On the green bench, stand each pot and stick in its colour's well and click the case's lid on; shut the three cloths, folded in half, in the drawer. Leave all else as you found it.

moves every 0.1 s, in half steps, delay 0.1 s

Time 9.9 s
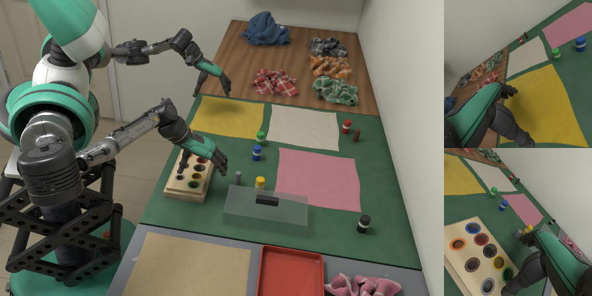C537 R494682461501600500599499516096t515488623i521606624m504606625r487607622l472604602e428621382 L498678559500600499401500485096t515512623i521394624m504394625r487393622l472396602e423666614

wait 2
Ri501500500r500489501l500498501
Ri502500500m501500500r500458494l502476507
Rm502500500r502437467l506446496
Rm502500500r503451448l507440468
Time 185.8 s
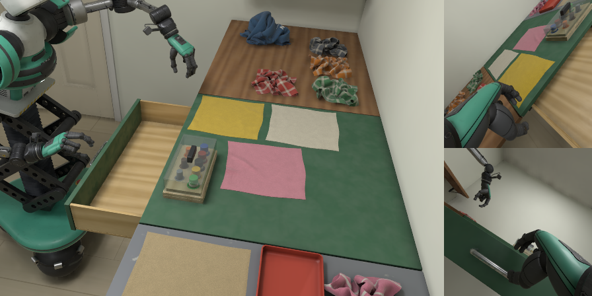C537 R392713518589545509545411504045t515517624i524577626m507577625r490540566l479540559e265677496 L470675594500600500414500551046t515483624i524423625m506423625r490460566l479461560e401635678

R540436475498490509500 L518506496
R563452496497496513500 L516508497
R580462509497500515500 L516508497
R583466516497502515500 L516508499
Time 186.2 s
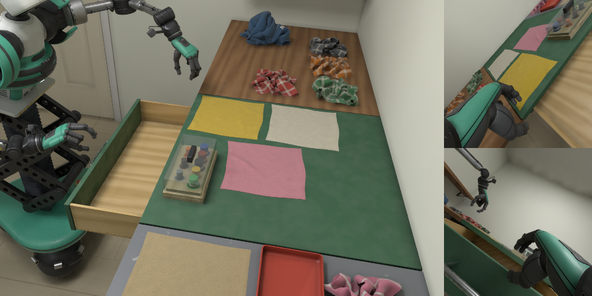C537 R400700513584552515551415509045t515517624i524577626m507577625r490540566l479539559e268673488 L473677593500600500414500551046t515483624i524423625m506423625r490460566l479461560e402636675

R584470518497500515500 L516506499
R584470520497500515500 L516508497
R586470520495500515500 L518508496
R587472522496500517500 L518508496500498500500
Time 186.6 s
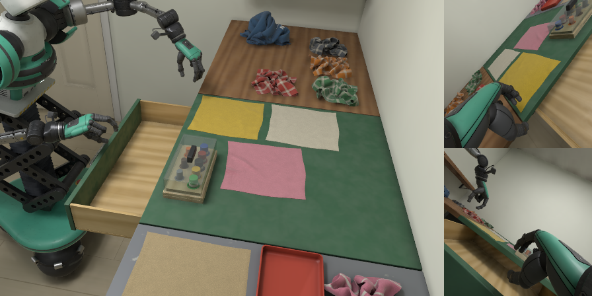C537 R419693516577562513562422510045t515517624i524577626m507578625r490540566l479539559e289701498 L477679593500600500414500551046t515483624i524423625m506423625r490460566l479461560e404637673

R584476529497500521500 L516506497
R581480533496500528500 L516508497
R580482538494500530500 L516508499
R580482540495500532500e650502510 L516508497e506496489
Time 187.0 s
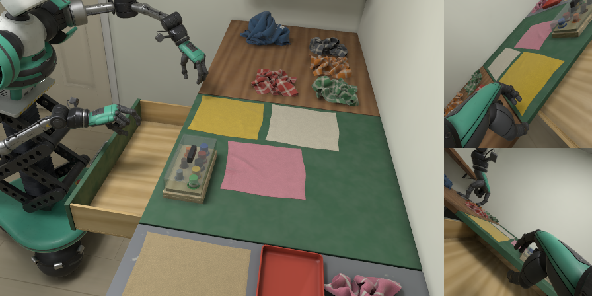C537 R434690521567573512572432512045t515517624i524577626m507578625r490540566l479539559e310709501 L480680592500600500414500550046t515483624i524423625m506423625r490460566l479461560e405637671

R582482539495500532500e646486513 L516506497
R582482539494500530500e641472516 L516506497
R580484540492500530500e633460518 L516508499
R581486542493498532500e628450523 L516508497
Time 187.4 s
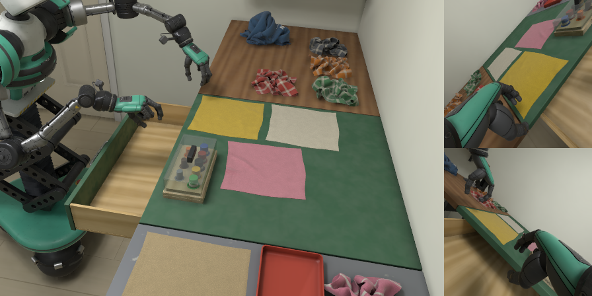C537 R450686528549587509586450514045t515517624i524577626m507578625r490540566l479539559e340707503 L484682591500600500414500550046t515483624i524423625m506423625r490460566l479461560e406637668

R580484540495498532500 L518506496
R580488538494500530500 L516506497
R577494534494500530500e595420514 L516506497
R570500530494498530500e584408500 L516506497
